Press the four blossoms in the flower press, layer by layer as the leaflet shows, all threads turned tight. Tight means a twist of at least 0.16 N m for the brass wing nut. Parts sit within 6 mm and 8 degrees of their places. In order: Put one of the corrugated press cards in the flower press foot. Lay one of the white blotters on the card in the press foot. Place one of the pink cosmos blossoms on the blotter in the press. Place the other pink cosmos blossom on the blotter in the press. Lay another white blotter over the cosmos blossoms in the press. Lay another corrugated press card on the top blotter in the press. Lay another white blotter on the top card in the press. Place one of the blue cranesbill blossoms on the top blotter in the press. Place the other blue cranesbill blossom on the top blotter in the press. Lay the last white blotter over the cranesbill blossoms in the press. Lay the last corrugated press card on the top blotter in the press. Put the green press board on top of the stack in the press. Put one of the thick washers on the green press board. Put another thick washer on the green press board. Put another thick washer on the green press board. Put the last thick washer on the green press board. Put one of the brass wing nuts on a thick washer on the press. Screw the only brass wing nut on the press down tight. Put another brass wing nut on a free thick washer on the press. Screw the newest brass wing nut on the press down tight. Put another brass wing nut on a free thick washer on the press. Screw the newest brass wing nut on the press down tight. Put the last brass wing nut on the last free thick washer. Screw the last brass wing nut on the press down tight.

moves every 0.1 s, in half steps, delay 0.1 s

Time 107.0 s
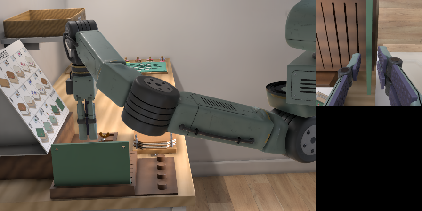C516 R452612570500600499502499400028e495575495

R500538500
R500532500
R500526500
R500514500
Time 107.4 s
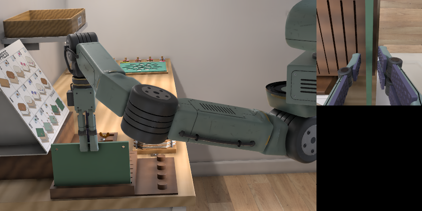C516 R452619570500600499502499400028e494579494

hold
hold
R502500501500500500472
hold
R500500500
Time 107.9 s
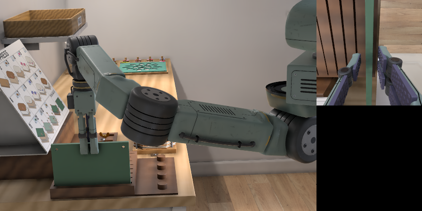C516 R452620570500600499503499400026e494580493

hold
hold
hold
hold
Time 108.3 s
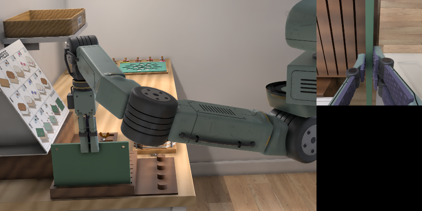C516 R452620570500600499503499400010e494580493

hold
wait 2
R500480500
R501458503
R503442509502496504500
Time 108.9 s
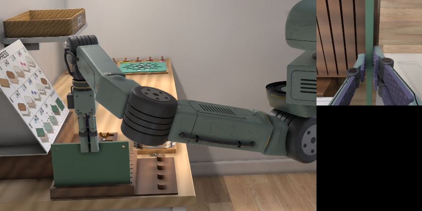C516 R452619570500600499503499400009e494579494

R509440518507492507500
R521456541514484515500
R530480562519476522500
R536490578523470530500
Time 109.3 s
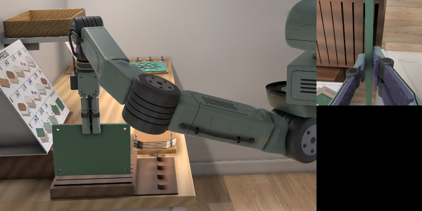C516 R454608575494600504509505400010e495574495

R541490586526466532500
R541494589529466532500e497496512
R542498594531466533500e484508528
R540506595532466531500e482502541
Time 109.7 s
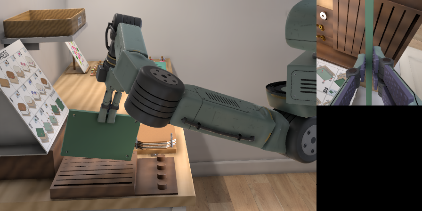C516 R463607595465592519530530410009e495572497

R538512594533468530500e483494554
R536520597536468529500e470516572
R535526599537468530500e467522591
R533530597536468529500e475510608
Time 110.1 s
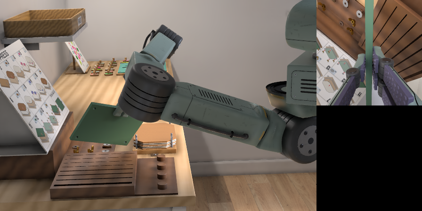C516 R470609613443577527539555426009e491572507

R536528597536470529500e485504625
R536528597536470529500
R538530594534470528500e509502654
R544530588531468529500e524508664
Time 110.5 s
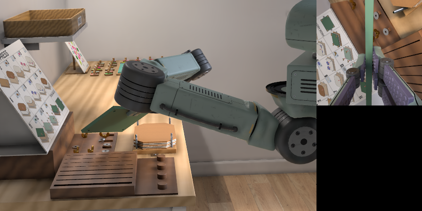C516 R477615634422555529539580453009e488574534

R554530585529468532500e544510673
R559534577525470531500e570500671
R565532571522472532500e592494664
R569532566519472530500e613492654
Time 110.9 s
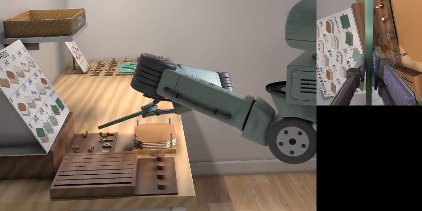C516 R488622652407531519527594480009e497575570

R569532562518474527500e636486641
R563526553516476526500e639490619
R552524540513482521500e619504588
R531526526508490510500e573514552
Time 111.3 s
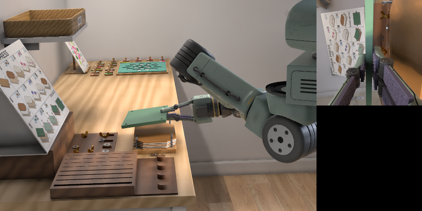C516 R502629665400509502509600496009e523574600

R512526511504496505500e532518524
R502518501
hold
hold
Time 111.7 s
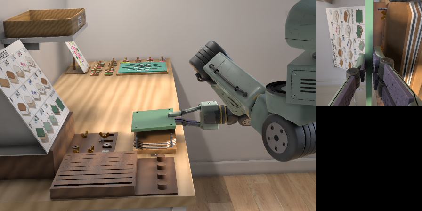C516 R506634668400503498503600500009e533577607

hold
R500508500
R500518500499502504500
R501520498
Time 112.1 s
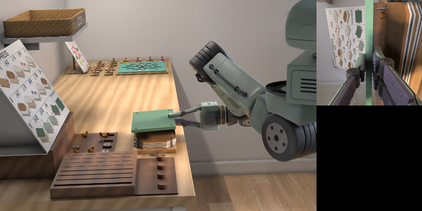C516 R506635668400503498503600500009e533578607

R501516498
R500516500
R500514500
R500508500
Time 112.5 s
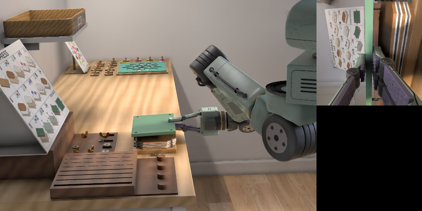C516 R506639668400502499502600500009e533580608

hold
hold
R500500500501500496500
R500498500500500490500
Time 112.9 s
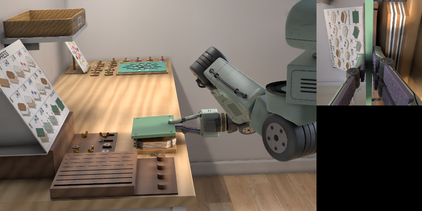C516 R506640668400502499502600500009e533581608

R500498500501500488500
R500498500501500488510
R500500500500500493506
hold
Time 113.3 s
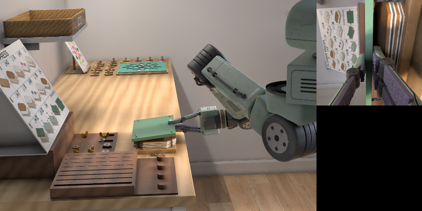C516 R506640668401510499510599500011e531579607

hold
hold
hold
R512498501
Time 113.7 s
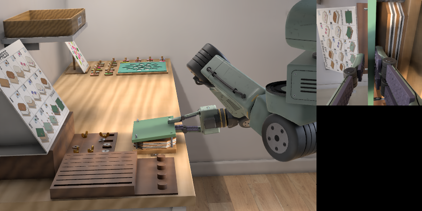C516 R506640668401511499511599500016e531579606

R526496501
R540494501
R545494502e530494513
R538496501e531490511
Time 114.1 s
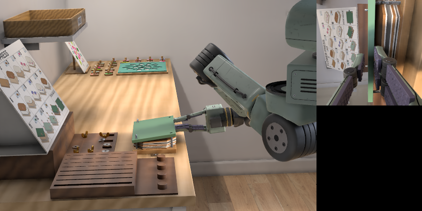C516 R514639668401511499511599500016e535578608

R526496501e525494510
R514498500e513500506
Re506498502
hold
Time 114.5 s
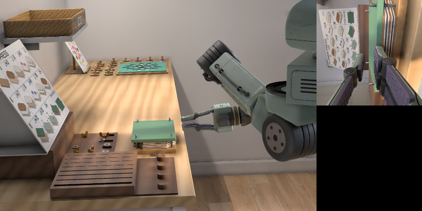C516 R518638669401511499511599500016e539577609

hold
hold
B502497500
B504492500
B507486500
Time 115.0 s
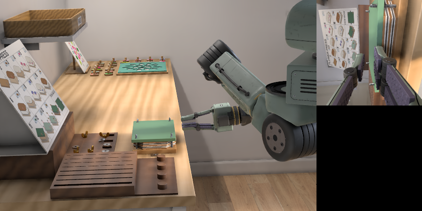C516 R517638669401511499511599500016e539577610

B509480500
B512474500
B515469500
B516465499
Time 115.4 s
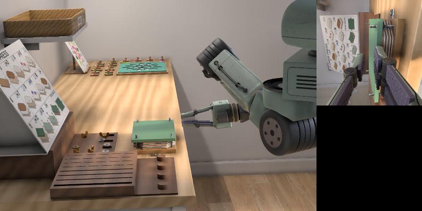C516 R518638679401511499511599500016e539577619

B518462499
B519460500
B520458500
B520457500
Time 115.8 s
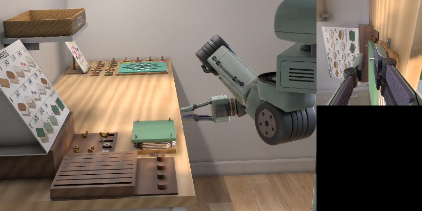C516 R518638698401511499511599500016e539577636

B520458500
B519459500
B518461499
B517463499
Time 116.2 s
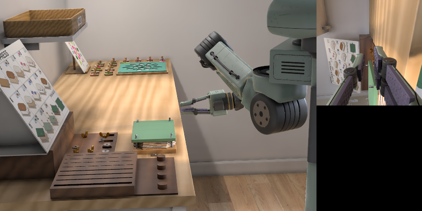C516 R518638718401511499511599500016e539577656

B516467500
B514472500
B511476500
B508481500
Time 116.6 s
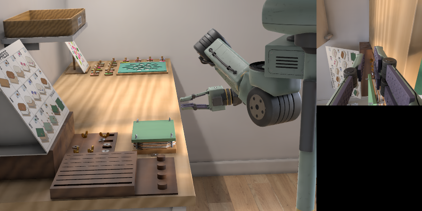C516 R519638734401511499511599500016e540577675

B506487500
B503494500
hold
hold
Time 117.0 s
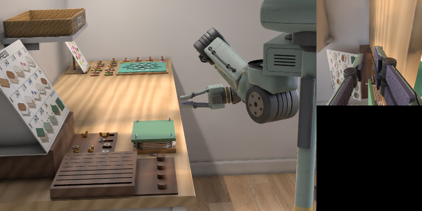C516 R519639738401511499511599500016e540577679

hold
hold
R488498489496502495518
R475494476490506486500
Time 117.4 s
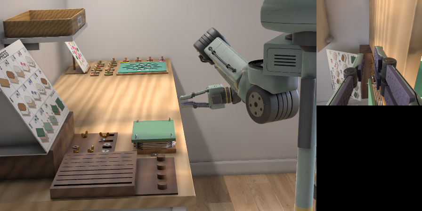C516 R519639738401511499511599500016e540577679

R455492460484510474500
R439490444479512464500e402448416
R426488431473514458500e372464386
R418486425471516454500e363482363
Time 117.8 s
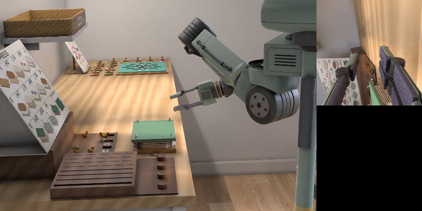C516 R508637728405531504531594486034e527567668

R418484422472518452500e372500347
R421484420475518454500e389516343
R425486418477520455500e409528339
R426484413480522455500e426532331
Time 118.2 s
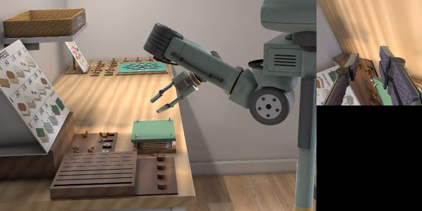C516 R490633709425566507559570460034e496568628

R433484411484524453500e453524338
R433484406487526452500e473520341
R438488407487526455500e486528360
R436494408488522458500e497532384
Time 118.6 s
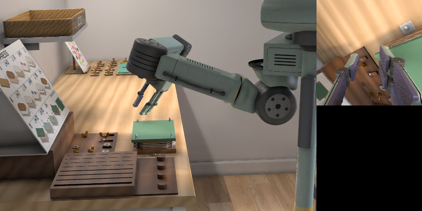C516 R478630692450586510568547444034e489572602

R433504411488520458500e500536408
R434512412487518462500e501536431
R433518413488514465500e502530451
R434524416486512467500e504518466
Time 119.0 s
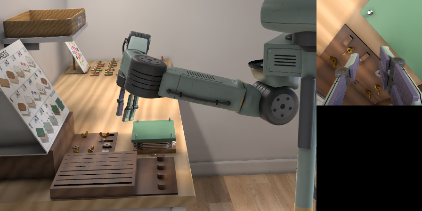C516 R464631673479597507569520431034e489579581

R441530426489510470500
R451534437491508477500
R470534463495506487500
R488530485496502495500
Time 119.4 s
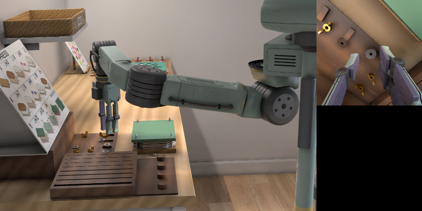C516 R452637658499600501567502426034e489584575

R498518496
R500508500
hold
hold
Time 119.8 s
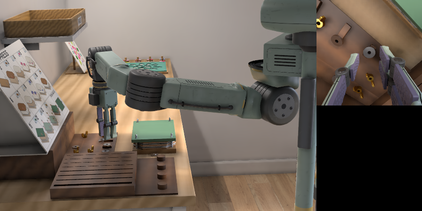C516 R451641657500600500566500425034e489587575

R500514500
R500530500
R500534500
R502526501
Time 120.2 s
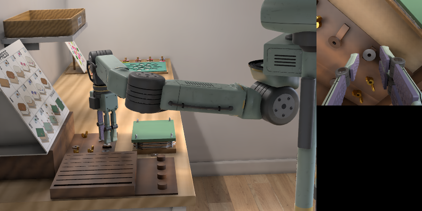C516 R451645657500600500566500425034e488588575

R500518500
R500512500
R500506500
R500502500
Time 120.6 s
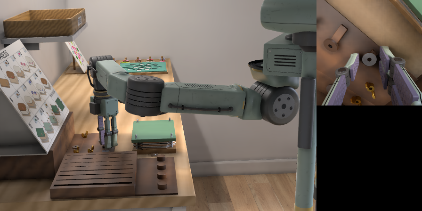C516 R451648657500600500566500425034e488590575

hold
R500500500500500500485
hold
hold
hold
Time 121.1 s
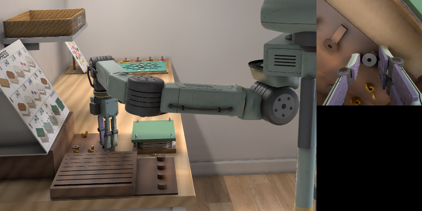C516 R451648657500600500566500425028e488590575

hold
hold
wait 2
R500484500
R504462501
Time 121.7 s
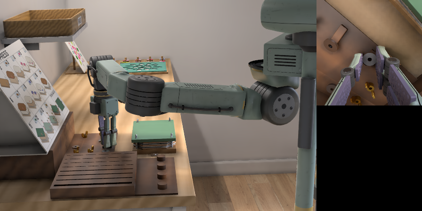C516 R452648657500600500566500425022e488590575

R527442499
R553438497498500499500
R574440490
R589450486
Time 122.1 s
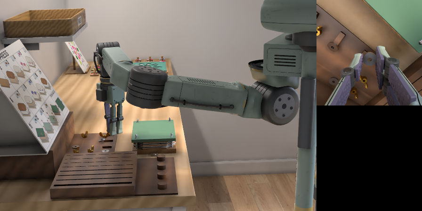C516 R461634656500600500567500425022e491582571

R597460481
R599468478
R601474477501502498500
R600476474
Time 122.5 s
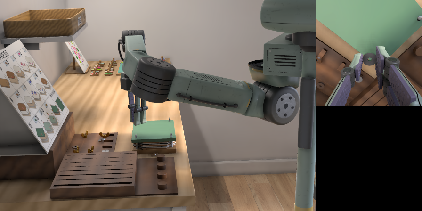C516 R479628653499600500566500425022e494578565

R600476474
R592478478
R573484485
R551492489
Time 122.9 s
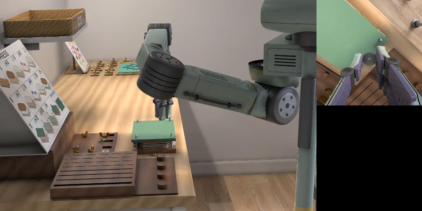C516 R499623648499600501566501425022e499574558

R526510494
R509522497
R503518499
hold
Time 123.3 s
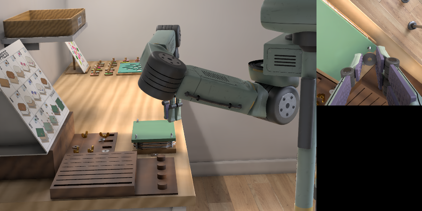C516 R504625647500600500566500425022e500574557

hold
R500520500
R501540503500498500500
R501546503
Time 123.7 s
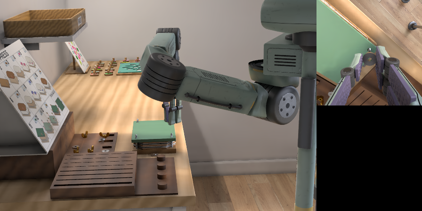C516 R504628647500600500566500425022e500575557

R502540501
R500530500500500500500
R500520500
R500510500
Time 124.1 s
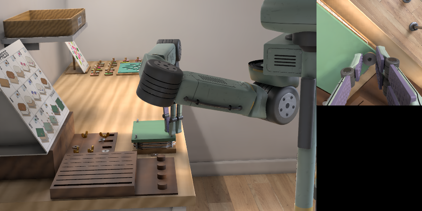C516 R505636647500600500567500425022e498578557

hold
hold
hold
R500508500
R502512501501500498510
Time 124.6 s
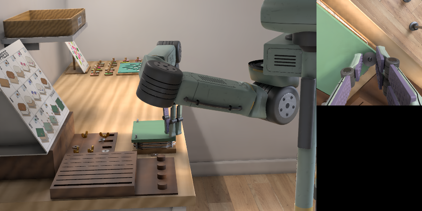C516 R504637647500600500567500425022e498579557

R502510501
R500504500500500500500
hold
hold
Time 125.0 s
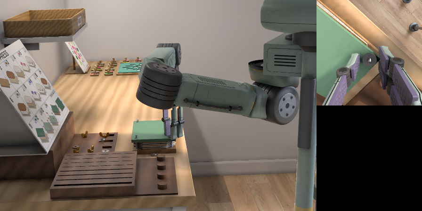C516 R505638647501600500566500425032e498580557

hold
R498482499
R496466499
R481464496500496500503
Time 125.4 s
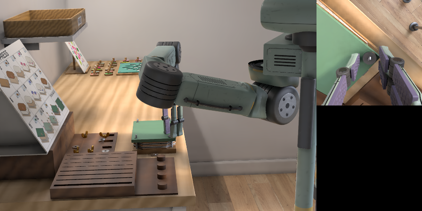C516 R504636647500600500567500425032e498579557

R461474493502490501500
R434480487503484499500
R414484485503480499500
R402488487501476498500
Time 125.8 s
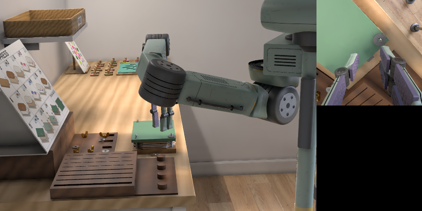C516 R494630645501600502573501431035e500578555

R400494490501474496500
R401500493499472497500
R398506494498470499500
R401516496497470501500
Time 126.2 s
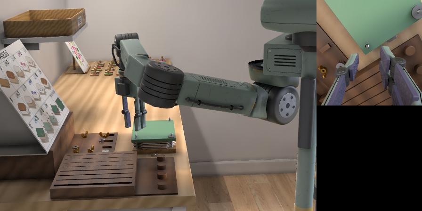C516 R473629643503600502585498447035e499579555

R406526496498470503500
R423536499497474505500
R441544498496480507500
R470540501498490506500
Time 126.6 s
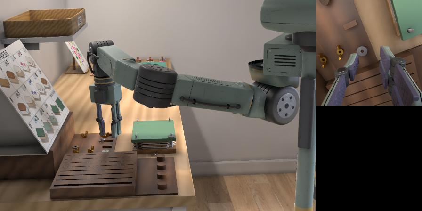C516 R455635642502600500594498465035e495581561

R487532501
R499516502
R502506501500500500500
hold
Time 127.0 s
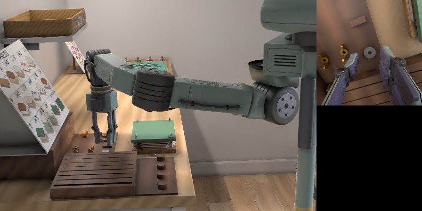C516 R452641642500600500595500468035e494584562

hold
R502516501
R502528501
R502532501
R500526500
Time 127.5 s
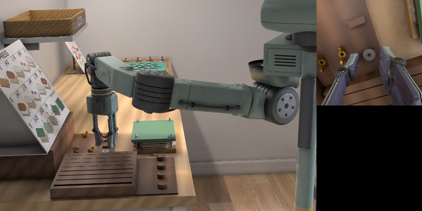C516 R452644642500600500595500468035e494585562

R501518498
R501512498
hold
hold
